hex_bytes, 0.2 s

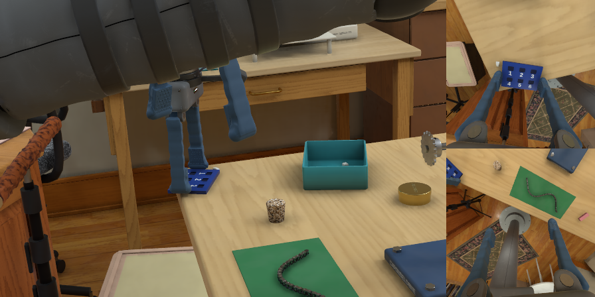R -47 253 803, 0 100 0, 70 0 -71, 124. L -90 449 1132, 0 100 0, -25 0 -97, 85. Camera 468, -3 34 94, 100 8 0

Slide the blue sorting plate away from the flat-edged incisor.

80080080080080080000085C8617FE7FD7E97A950F
